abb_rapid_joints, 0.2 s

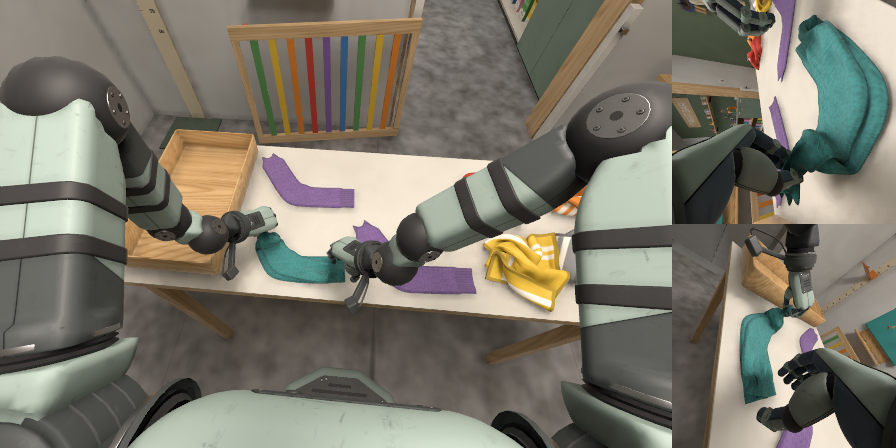R joints 114 8 41 125 18 34 -37, 384 12 84, 0 1 -100, 71 71 0, 44, tips 13 11 105, 18 68 105, 4 67 105, -11 68 102. L joints 116 12 -10 117 -40 36 -97, 488 216 60, 44 26 -86, -52 85 -1, 3, tips 12 -27 105, 19 -43 105, 3 -43 106, -10 -39 103. Torso joints 748. Base. Head 5 58. Camera 123 7 687, 52 5 -85, 9 -100 0
T_ROB_R: MoveAbsJ [113.8,7.8,40.6,125.0,17.9,34.3,-37.0], vmax, fine, tool0;
T_ROB_R: g_MoveTo 44.4;
T_ROB_R: Set_thumb [12.6,10.8,104.5];
T_ROB_R: Set_index [17.8,68.1,105.0];
T_ROB_R: Set_middle [3.5,67.4,105.4];
T_ROB_R: Set_ring [-10.6,68.0,102.3];
T_ROB_L: MoveAbsJ [115.7,12.4,-10.0,117.2,-39.6,35.6,-97.1], vmax, fine, tool0;
T_ROB_L: g_MoveTo 3.3;
T_ROB_L: Set_thumb [12.2,-26.8,105.2];
T_ROB_L: Set_index [18.7,-42.6,105.4];
T_ROB_L: Set_middle [3.3,-42.8,106.5];
T_ROB_L: Set_ring [-10.4,-38.5,102.7];
Set_torso [748.1];
Set_base [0.0,0.0,0.0];
Set_head [5.1,58.1];

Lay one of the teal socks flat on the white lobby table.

T_ROB_R: g_MoveTo 44.6;
T_ROB_R: Set_thumb [12.6,10.1,104.5];
T_ROB_R: Set_index [17.8,68.3,105.0];
T_ROB_R: Set_middle [3.7,67.9,105.9];
T_ROB_R: Set_ring [-10.4,68.4,101.7];
T_ROB_L: MoveAbsJ [112.6,12.2,-8.8,120.3,-43.4,45.0,-105.5], vmax, fine, tool0;
T_ROB_L: g_MoveTo 0.0;
T_ROB_L: Set_thumb [16.3,-60.5,89.2];
T_ROB_L: Set_index [15.4,-25.4,96.4];
T_ROB_L: Set_middle [3.9,-31.6,100.0];
T_ROB_L: Set_ring [-10.3,-38.0,102.5];
Set_base [-0.1,0.1,0.0];
